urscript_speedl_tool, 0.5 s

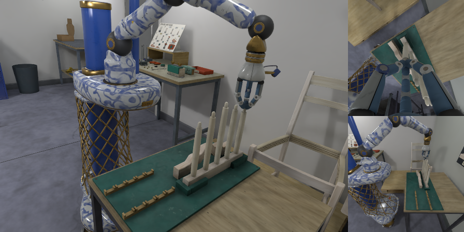R 269 255 742, 0 100 -1, -33 -1 -95, 0, tips 0 -8 147, 6 1 148, -6 2 147. Base. Camera 493, 3 39 92, 100 -7 0

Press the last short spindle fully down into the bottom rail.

speedl(in_tool([-0.022, 0.001, -0.071, 0.00, 0.01, -0.14]), a=5)
rq_move(255)
set_thumb([0.000, -0.019, 0.005])
set_index([0.027, 0.013, 0.009])
set_middle([-0.023, 0.011, 0.009])
set_base([0.000, 0.000, 0.000])
